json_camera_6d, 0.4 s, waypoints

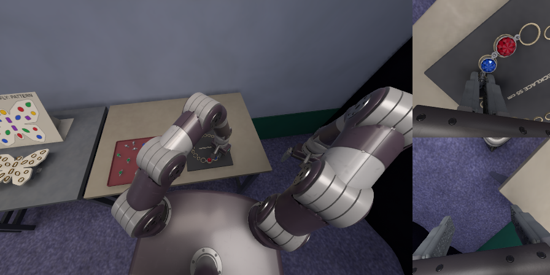R 417 124 701, 0 55 83, -87 -41 27, 94. L 74 96 850, 0 55 83, -77 -53 35, 13. Base. Camera 791, 0 -55 -83
{"right": {"position": [0.417, 0.124, 0.701], "rotation": [-0.489, 0.725, -0.485, -0.872, -0.409, 0.268], "gripper": 0.094}, "left": {"position": [0.074, 0.096, 0.850], "rotation": [-0.634, 0.642, -0.431, -0.773, -0.529, 0.349], "gripper": 0.013}, "base": [0.000, 0.000, 0.000]}

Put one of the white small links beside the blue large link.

{"right": {"position": [0.416, 0.123, 0.701], "rotation": [-0.489, 0.725, -0.485, -0.872, -0.409, 0.269], "gripper": 0.094}, "left": {"position": [0.074, 0.097, 0.851], "rotation": [-0.634, 0.641, -0.432, -0.773, -0.530, 0.349], "gripper": 0.028}, "base": [0.000, 0.000, 0.000]}
